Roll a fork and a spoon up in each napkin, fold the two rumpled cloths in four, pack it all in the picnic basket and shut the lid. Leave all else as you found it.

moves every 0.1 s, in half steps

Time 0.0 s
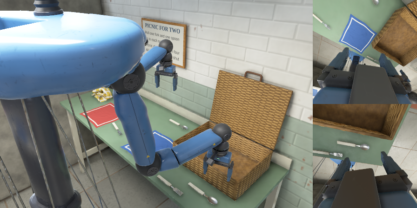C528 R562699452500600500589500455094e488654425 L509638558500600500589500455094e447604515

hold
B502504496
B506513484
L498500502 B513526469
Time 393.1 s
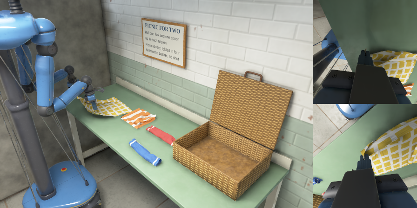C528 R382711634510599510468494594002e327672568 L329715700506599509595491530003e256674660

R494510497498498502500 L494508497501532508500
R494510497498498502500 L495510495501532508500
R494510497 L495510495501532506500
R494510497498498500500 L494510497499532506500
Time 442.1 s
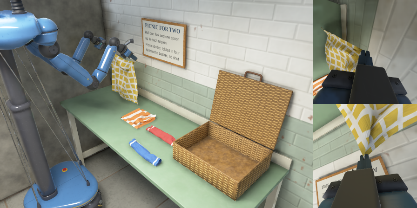C528 R456638697555567550447481583002e385656628 L394638764554567550552426543002e318656701

hold
hold
hold
hold
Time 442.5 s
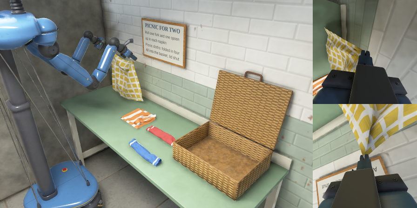C528 R456637697555567550447481583002e385656628 L394638764554567550552426543002e318656701

hold
hold
hold
hold
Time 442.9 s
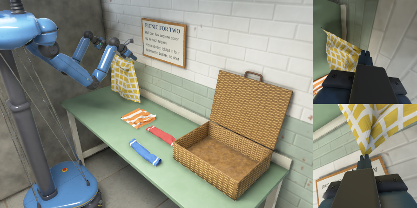C528 R456637697555567550447481583002e385656628 L394638764554567550552426543002e318656701

hold
hold
hold
hold
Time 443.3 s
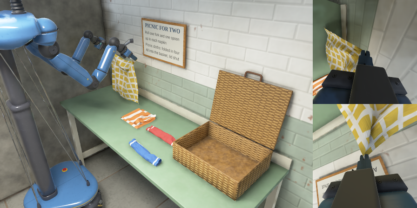C528 R456637697555567550447481583002e385656628 L394638764554567550552426543002e318656701

hold
hold
hold
hold
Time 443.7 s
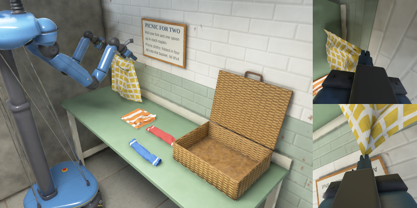C528 R456637697555567550447481583002e385656628 L394638764554567550552426543002e318656701

hold
hold
hold
hold
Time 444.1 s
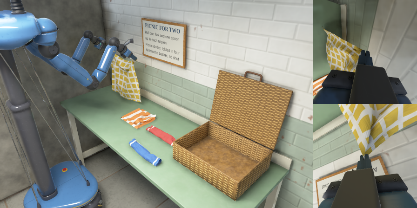C528 R456637697555567550447481583002e385656628 L394638764554567550552426543002e318656701

hold
hold
hold
hold
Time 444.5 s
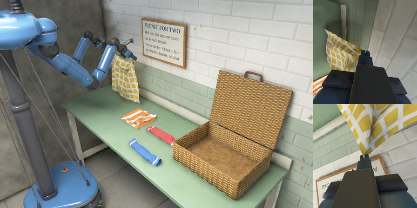C528 R456637697555567550447481583002e385656628 L394638764554567550552426543002e318656701

hold
hold
hold
hold
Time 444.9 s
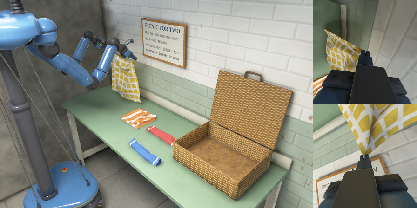C528 R456637697555567550447481583002e385656628 L394638764554567550552426543002e318656701

hold
hold
hold
R500500502 L498500502
R499500504 L497500506
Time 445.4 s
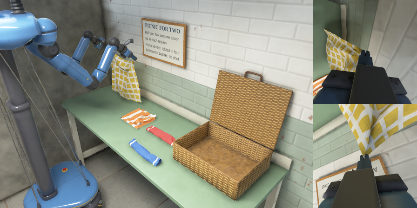C528 R456637697555567550447481583002e385656628 L394638764554567550552426543002e318656701

R499500508502502502500 L496502512
R499502510501504504500 L496502516498500502500
R498504514501504504500 L495504519
R500506516503504505500 L495504521
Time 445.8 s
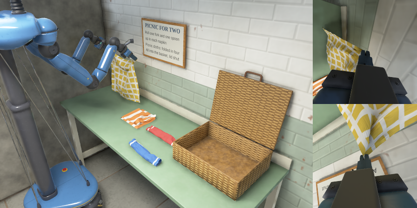C528 R456638699554568550449480584002e385655629 L393638766554568550552427544002e317655703

R500506516503504505500 L493504523500500502500
R500506516501504504500 L493506521498500502500
R498512512501502504500 L494512515
R497518508501502504500 L495516509498500502500
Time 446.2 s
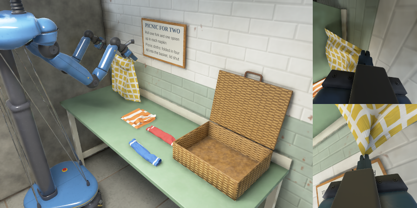C528 R456640703553569549453476585002e385654630 L391640772553569549553428544002e316655705

R496524501 L495522503
R494528497500500502500 L494528499
R489530490498500502500 L489532492500500502500
R484532486497500504500 L484532486497500504500
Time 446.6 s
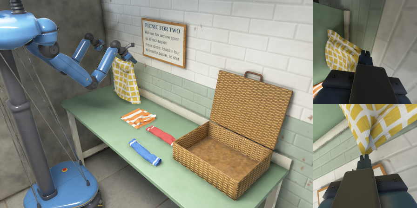C528 R454647702552570548454476585002e383657628 L390647772552570548554429545002e314657703

R479534481497500504500 L479534479495500503500
R474536474497500504500 L474536474495500503500
R466536471495500503500 L468536471497500506500
R464536468495500505500 L464536468495500505500
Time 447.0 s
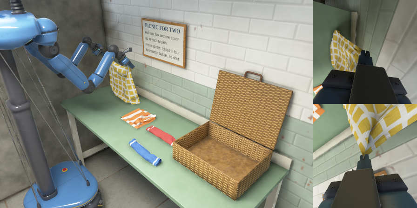C528 R450654698550573547455476586002e378662623 L385654767551573546556432547002e309662698

R464536466495500505500 L463536466495500505500
R463536464495500505500 L463536466495500505500
R463534464495500505500 L463534466495500505500
R463534466495500505500 L463534466495500505500
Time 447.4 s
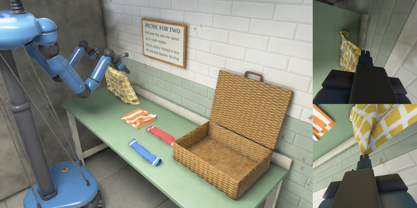C528 R441662690548576544455478587002e371667616 L377662760548576544559435549002e301667692

R463534466495500507500 L463534464493500507500
R463534464495500507500 L463534464493500507500
R463534464495500505500 L463536466495500505500
R463534466495500505500 L463534466495500505500
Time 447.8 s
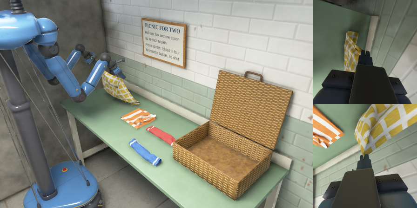C528 R432671681544580540457479588002e364671609 L368671751544580540562441552002e294671685

R463534466493500505500 L461534464495500507500
R461534466493498507500 L461534464493500507500
R461534466495498507500 L463534466493500507500
R463534466493500507500 L463534466493498507500
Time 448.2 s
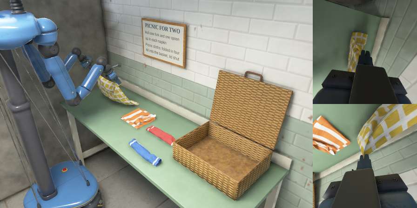C528 R423678674539584537457481588002e357674601 L359678743540584536564446554002e286674678

R463532466493500507500 L463534464493500507500
R463534464493500507500 L463534464493500507500
R461534464493500509500 L461534466493500509500
R461534464493500509500 L461532466493500509500
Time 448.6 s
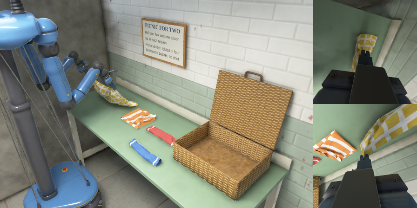C528 R415686666535588532458484589002e351675594 L351686735535588532567453557002e279675672

R461534464493500507500 L461532466493500507500
R463534464493500507500 L461534464493500507500
R463532466493500507500 L463534464493500509500
R463532466493500507500 L463532466493500509500
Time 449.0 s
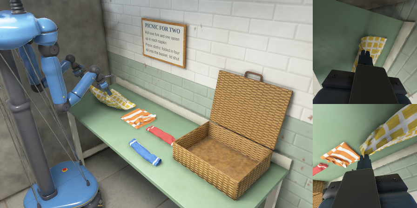C528 R406694658530591527459486590002e345676586 L342694727529592527570460559002e271676665

R466528469495500507500 L466530469493500507500
R471524476495500507500 L472524474495500505500
R480518483 L480516483497500504500
R490510488498500502500 L489510490498500502500
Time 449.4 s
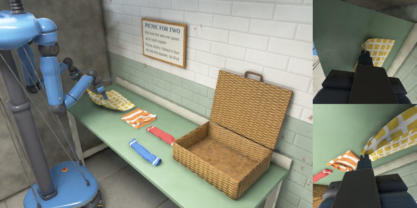C528 R400699653526594524459488591002e340675580 L336699722526594524571465561002e265675660

R495504495
L498502500
hold
hold
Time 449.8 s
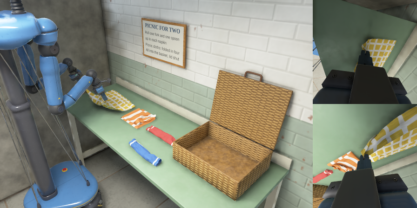C528 R399700652525594524460488591002e339675579 L335700721525594523571466561002e264675659

hold
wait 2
R499500496498500502500 L497500495500500502500
R496502489 L493500491498500502500
R488502482497500504500 L486502486497500504500
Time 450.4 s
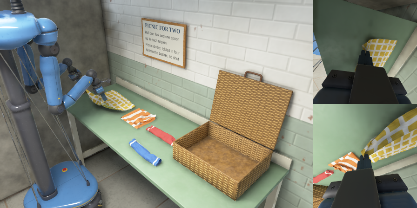C528 R399700650524594522460489591002e339675579 L334700720525594522572467561002e264675659

R482504473495500505500 L479504479495500505500
R479506467495502505500 L474506472495500505500
R477506464495502505500 L472508470495500507500
R479506467493500505500 L474506472493500507500
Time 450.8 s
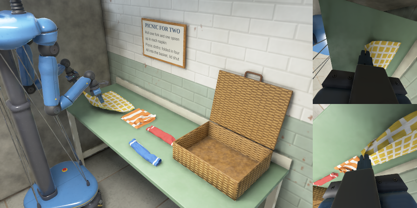C528 R395701644521596519461490591002e335674575 L329701715521596520573472562002e260674656

R482506473493500505500 L477506476493500505500
R488504482495500505500 L486504486497500504500
R494502489 L491502491497500504500
R497500493
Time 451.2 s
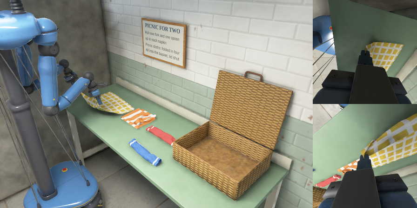C528 R392702639518597516461492592002e333674572 L325702711517597516574476563002e257674654

L498500498
hold
hold
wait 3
R504498503 L505498505
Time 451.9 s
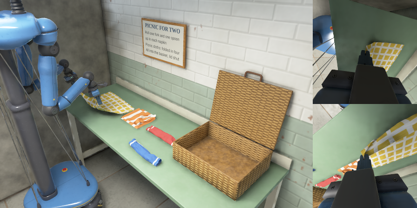C528 R392702639518597516461492592002e333674572 L325702711517597516574476563002e257674654

R509496507498500502500 L511494510500498500500
R516492513 L518490515
R523488520497500504500 L527486522498498502500
R531488525495500505500 L536482528498496502500
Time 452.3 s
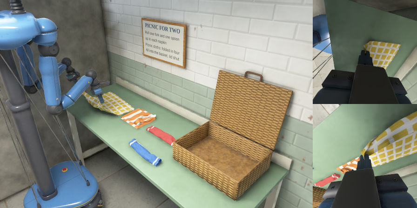C528 R396700642515598514461493592002e337675578 L330700715517597516573477565002e263675658

R536486528495500505500 L542480532498496502500
R538486528495500503500 L543482535498496502500
R538488528495500503500 L545486535498496500500
R538492530497500504500 L545490535498496500500
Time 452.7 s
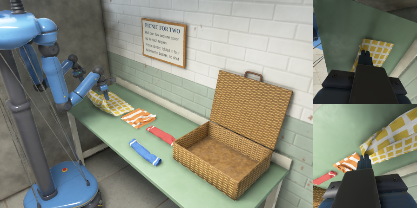C528 R403698648512599511461494592002e347676589 L339696722516598515571479567002e275676668

R540496530498500502500 L545492535498494500500
R542498528498500502500 L545492535498494500500
R542500528497500504500 L548496533498494500500
R542502530 L548500533498494500500
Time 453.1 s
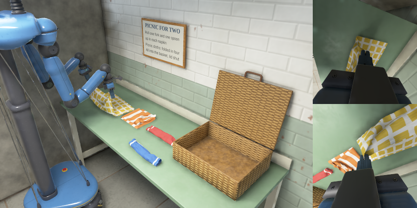C528 R414698656510599509461495592002e356674598 L351695730515598513568480571002e285674677

R542506530498500502500 L546502533498492500500
R540510530498500502500 L544508533
R538514530498500502500 L542516532500494498500
R536520528 L540522532500494498500
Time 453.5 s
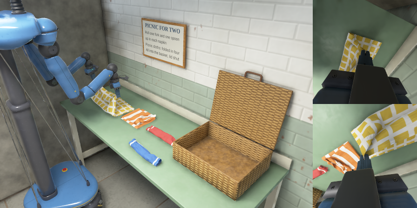C528 R422700662508599508461496592002e364672605 L359697737514598513564481574002e294672683

R534524527498500500500 L540526532500494500500
R534524527 L540526532498494500500
R534524527500500502500 L540526532498494498500
R533522525500500502500 L536522528500494498500
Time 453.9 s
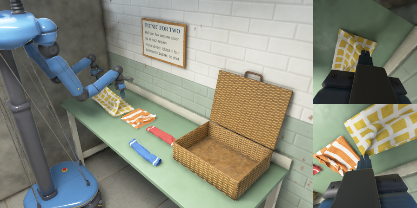C528 R429706668507600506461497592002e370669611 L368704744514598513561481577002e300668689

R527518520 L529518522500496498500
R518512513500500500500 L520512515500498498500
R509506507 L511508510
hold
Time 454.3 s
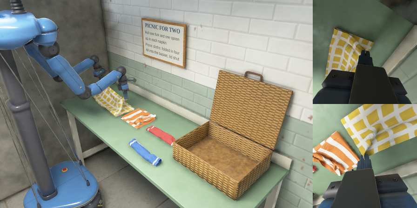C528 R434709671506600506461497592002e374667614 L373707748514598513559481578002e304666692

R500498500
L500498500
L500498500500498500500
R500500500
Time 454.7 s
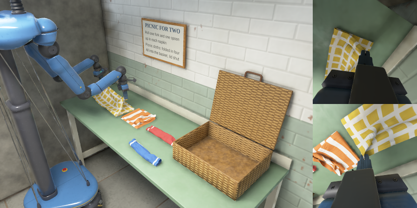C528 R434709671506600506461497592002e374667614 L373707748515598513559481579002e304666692

L500500500
hold
hold
R502502500498500500500 L502502502
R506508503498502502500 L506508503
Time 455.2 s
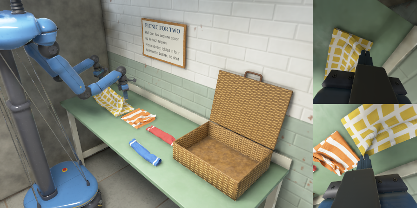C528 R434709671506600506461497592002e374667614 L374707748514598513559481579002e304666692

R509514505498504502500 L513516508500496500500
R515520508498504502500 L518524513498494502500
R519526511498506502500 L522530515498494502500
R521528511497508504500 L524534516498494500500
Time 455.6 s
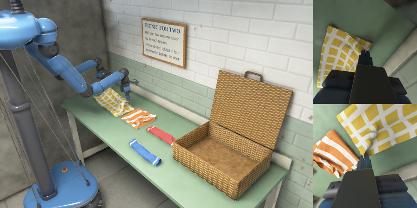C528 R438714674504600504465498594002e377665617 L378714751513598513556482581002e308664694

R521530511497508504500 L524534516498494500500
R521530511498508502500 L524534516498494500500
R517530509498508502500 L520532513498496500500
R513528506497508504500 L515530510498496500500
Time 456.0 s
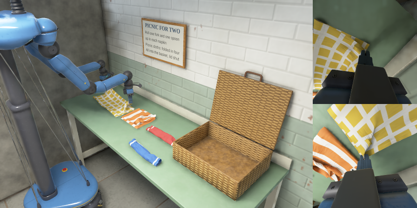C528 R442721676502600501471499596002e382662620 L383721755512599511553484583002e313660698

R511526506498508502500 L511530508
R507528505498508502500 L507528505500498502500
R504526503498508502500 L506524503
R504524501500508502500 L504524501
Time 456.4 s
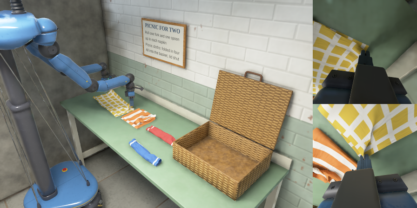C528 R444728677500600499477501597002e385659623 L385728756511599511552485584002e316657700

R504522501500506500500 L502522500
R500520500500504500500 L502518500
R498516500500504500500 L500516500
R500512500 L498514500498498500500
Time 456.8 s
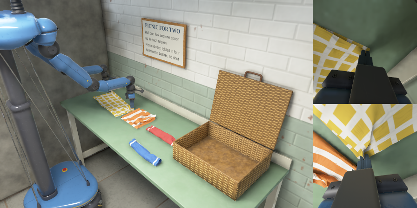C528 R444732677500600500481500598002e386657624 L385732756511599511552485584002e317656701

R500508500500502500500 L498510500
R500506500 L500506500500500500500
hold
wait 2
R498500500500500500520 L498500500500500500520
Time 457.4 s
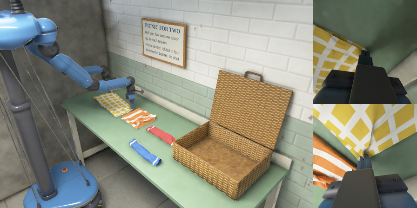C528 R444733677500600500481500598002e387657624 L385733756511599511551485585002e317656702

hold
hold
hold
hold
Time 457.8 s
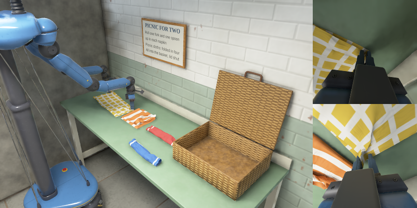C528 R444733677500600500481500598022e386657624 L385733756511599511551485584009e317656702

hold
hold
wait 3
R502498498 L502498502
R506498499 L505496505
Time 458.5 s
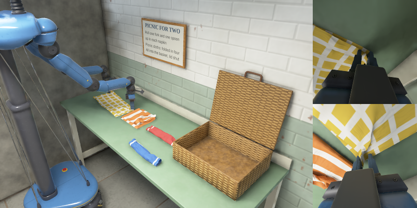C528 R444733677500600500481500598022e386657624 L385733756511599511551485585022e317656702

R510496497 L507496509
R512492498500500500504 L508494513502500498504
R513488496500500498500 L508488513503500496500
R513482496502500498507 L508480513503500496507
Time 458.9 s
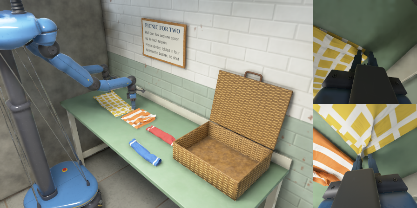C528 R447731676500600500481500598028e388656625 L387731759513598512551483584023e319654703

R508470499 L504470513
R504460503500500498500 L499464508502502500500
R493454505500498498500 L490458501502508500503
R484450510502496498504 L481454495500512502504
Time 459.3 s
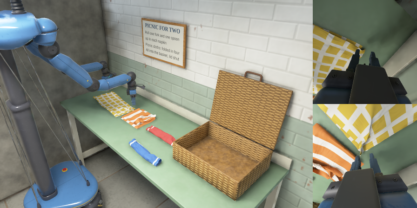C528 R447722677502600501480499598033e387657623 L386723760513598513554482582033e317655703

R480446513502496498500 L477452493499512504500
R476446515500494500500 L475452490499514504500
R476448515500494500500 L473452490499514504500
R480454515500496498500 L475458490499514504500
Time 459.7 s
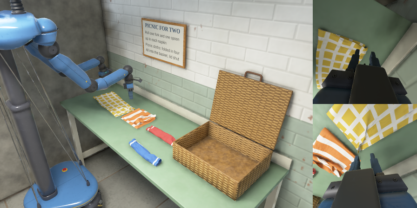C528 R442710680503600502476499597033e384659624 L380712758512599511563484576033e313659700

R484466510500496500500 L483470493500510502503
R489478506500498500503 L490482497500506502500
R495490503 L496490497
hold
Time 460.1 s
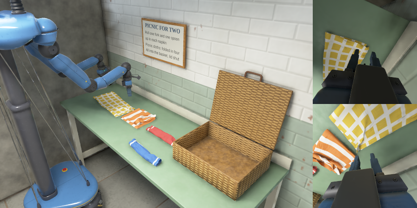C528 R440706682503600502475499597033e382659624 L378708757512599511566484573036e311660700

hold
R500500498500498500503
hold
hold
R500498500
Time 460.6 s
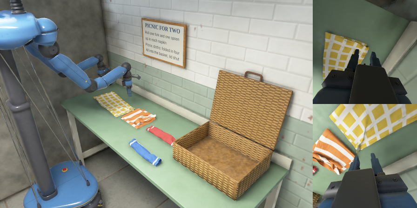C528 R440706682503600502474499597036e382659624 L379708757511599511566485573036e311660700

hold
hold
R500500500 L501500496500504500500
R500500500500502500500 L501500490502508500500
L505500482502514500500
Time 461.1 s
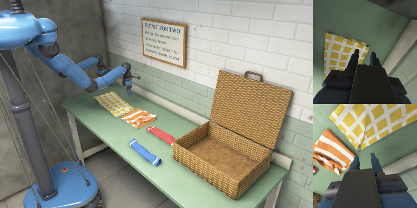C528 R440706682503600502475499597036e383659624 L379709756512599511568484571036e311660699

R500500502500502502500 L507498477502520500500
R500502502500502502500 L508500471504526501500
R500502502500502500500 L509502465504530503500
R500500502500504500500 L511500465504530503500
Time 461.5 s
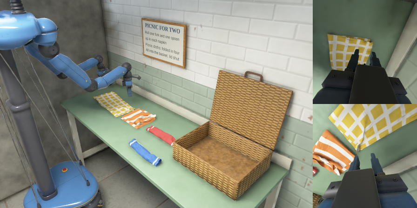C528 R440707682502600502476499597036e383659625 L381709750513599511581483556036e310662696

L511498465504530501500
R500500500500502502500 L509500465504532501500
R498502502500504502500 L509502463504532503500
L511500463504530503500
